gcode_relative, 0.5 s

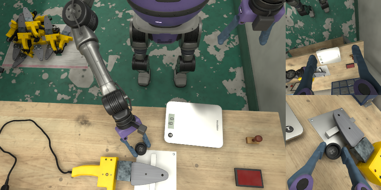R 758 -85 28, 59 39 -71, 64 -76 12, 42. L 471 205 298, 0 0 -100, 0 100 0, 100. Camera 836 -24 761, -37 -8 -93, -6 100 -6

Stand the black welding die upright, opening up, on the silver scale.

T1 G91 G1 X-1.9 Y4.1 Z16.0 A0.0 B0.2 C0.0 S37.4
T2 G91 G1 X0.0 Y-0.1 Z0.0
